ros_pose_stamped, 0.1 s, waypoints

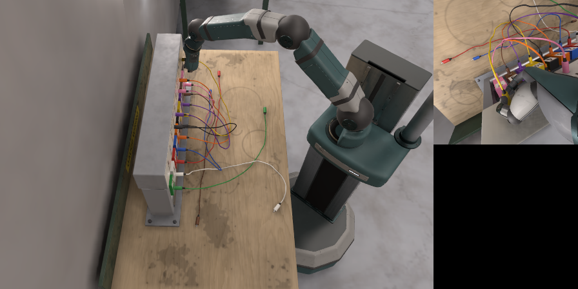R 168 -679 259, -24 -76 -60, 43 47 -77, 0, tips 19 36 105, 19 58 108, 6 45 63. Base. Camera 906 156 1340, -40 -36 -84, -67 74 0
pose: {position: {x: 0.1680, y: -0.6795, z: 0.2589}, orientation: {x: -0.255, y: -0.857, z: 0.448, w: 0.006}}
gripper: {position: 0.0004}
thumb: {thumb_x: 0.0194, thumb_y: 0.0361, thumb_z: 0.1054}
index: {index_x: 0.0186, index_y: 0.0580, index_z: 0.1081}
middle: {middle_x: 0.0060, middle_y: 0.0449, middle_z: 0.0630}
base: {forward: 0.0000, left: 0.0000, turn_left: 0.000}

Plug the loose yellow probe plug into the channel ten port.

pose: {position: {x: 0.1694, y: -0.6796, z: 0.2587}, orientation: {x: -0.257, y: -0.855, z: 0.450, w: 0.003}}
gripper: {position: 0.0000}
thumb: {thumb_x: 0.0198, thumb_y: 0.0350, thumb_z: 0.1055}
index: {index_x: 0.0182, index_y: 0.0585, index_z: 0.1081}
middle: {middle_x: 0.0060, middle_y: 0.0449, middle_z: 0.0631}
